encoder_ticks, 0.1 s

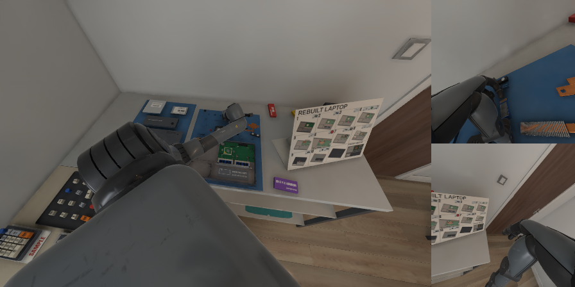R joints 59 74 -26 98 -108 87 -149, 580 -243 430, 0 0 -100, 100 0 0, 96, tips 17 -13 122, 29 106 123, 6 107 125, -18 107 121. L joints 12 26 -9 77 -9 -72 72, 579 452 5, 1 1 -100, -51 -86 -1, 27, tips 17 -16 107, 27 -75 109, 6 -44 75, -13 -40 66. Torso joints 737. Base. Head 48 55. Camera 97 52 662, 39 43 -82, 74 -68 0
2718,2895,1750,3166,823,3043,358,96,17,-13,122,29,106,123,6,107,125,-18,107,121,2190,2339,1948,2920,1951,1234,2872,27,17,-16,107,27,-75,109,6,-44,75,-13,-40,66,737,0,0,2048,2588,2670

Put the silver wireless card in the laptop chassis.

2722,2891,1747,3163,821,3045,358,96,17,-13,122,29,106,124,6,107,125,-18,107,121,2192,2338,1945,2910,1948,1239,2876,21,18,-20,108,27,-70,109,6,-44,75,-13,-40,66,737,0,0,2048,2588,2670
